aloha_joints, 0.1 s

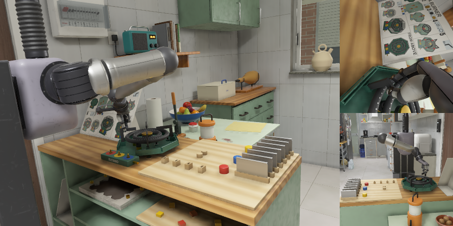R joints 100 20 66 116 -133 -51 69, 424 112 103, 10 -4 -99, 70 72 4, 1, tips 12 32 104, 20 45 105, 4 46 105, -8 36 46. Torso joints 838. Base. Camera -287 -789 390, 74 65 -20, 65 -76 -8
[1.749, 0.349, 1.154, 2.032, -2.320, -0.898, 1.210, 0.01, 0.012, 0.032, 0.104, 0.020, 0.045, 0.105, 0.004, 0.046, 0.105, -0.008, 0.036, 0.046, 0.838, 0.000, 0.000, 0.000]

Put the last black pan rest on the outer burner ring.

[1.736, 0.345, 1.147, 2.026, -2.338, -0.895, 1.219, 0.00, 0.014, 0.046, 0.098, 0.018, 0.036, 0.103, 0.004, 0.039, 0.102, -0.008, 0.035, 0.047, 0.838, 0.000, 0.000, 0.000]
